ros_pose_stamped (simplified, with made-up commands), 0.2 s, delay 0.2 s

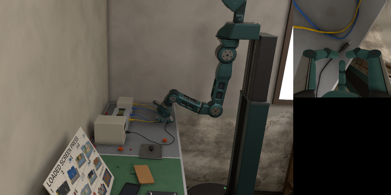R 395 -113 40, -14 -54 -83, -95 -18 28, 21, tips 0 -18 137, 16 9 137, -16 9 137. Base. Camera 441 1624 791, 5 -94 -33, -100 -6 3
pose: {position: {x: 0.3952, y: -0.1130, z: 0.0397}, orientation: {x: 0.758, y: -0.583, z: 0.114, w: 0.269}}
gripper: {position: 0.0208}
thumb: {thumb_x: 0.0000, thumb_y: -0.0184, thumb_z: 0.1367}
index: {index_x: 0.0163, index_y: 0.0094, index_z: 0.1366}
middle: {middle_x: -0.0164, middle_y: 0.0095, middle_z: 0.1365}
base: {forward: 0.0000, left: 0.0000, turn_left: 0.000}

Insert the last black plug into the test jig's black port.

pose: {position: {x: 0.3938, y: -0.1194, z: 0.0337}, orientation: {x: 0.759, y: -0.582, z: 0.114, w: 0.270}}
gripper: {position: 0.0210}
thumb: {thumb_x: 0.0000, thumb_y: -0.0183, thumb_z: 0.1367}
index: {index_x: 0.0167, index_y: 0.0098, index_z: 0.1365}
middle: {middle_x: -0.0168, middle_y: 0.0098, middle_z: 0.1365}
base: {forward: 0.0001, left: 0.0000, turn_left: 0.000}
